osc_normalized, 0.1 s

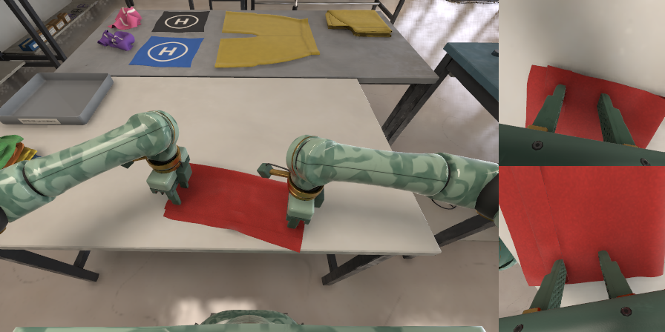R 373 -108 15, -5 1 -100, 98 -20 -5, 42. L 436 181 16, -6 1 -100, 98 -19 -6, 42. Base. Head 0 54. Camera 158 0 516, 59 0 -81, 0 -100 0

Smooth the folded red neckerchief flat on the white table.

[-0.001, 0.000, -0.005, 0.005, 0.009, 0.000, 0.24, 0.000, 0.000, 0.000, 0.000, 0.009, 0.000, 0.24, 0.000, 0.000, 0.000, 0.000, 0.000]
